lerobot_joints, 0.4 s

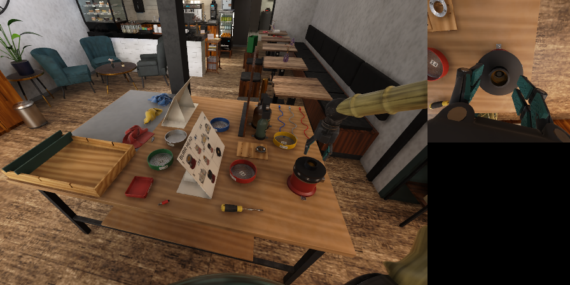R joints 160 58 -12 103 -62 -52 -128, 592 -660 239, 1 0 -100, -72 -69 -1, 70. Torso joints 759. Base. Head -16 40. Camera 132 -25 817, 74 -21 -64, -27 -96 0
{"j1.pos": 159.8, "j2.pos": 57.8, "j3.pos": -12.4, "j4.pos": 103.0, "j5.pos": -62.2, "j6.pos": -52.1, "j7.pos": -127.7, "grip.pos": 62, "t1.pos": 759.2, "forward.pos": 0.0, "left.pos": 0.0, "turn_left.pos": 0.0, "pan.pos": -15.9, "tilt.pos": 40.0}

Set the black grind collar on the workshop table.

{"j1.pos": 157.3, "j2.pos": 57.4, "j3.pos": -13.4, "j4.pos": 104.2, "j5.pos": -63.0, "j6.pos": -48.5, "j7.pos": -119.3, "grip.pos": 62, "t1.pos": 759.0, "forward.pos": -0.1, "left.pos": 0.0, "turn_left.pos": 0.0, "pan.pos": -15.9, "tilt.pos": 40.0}
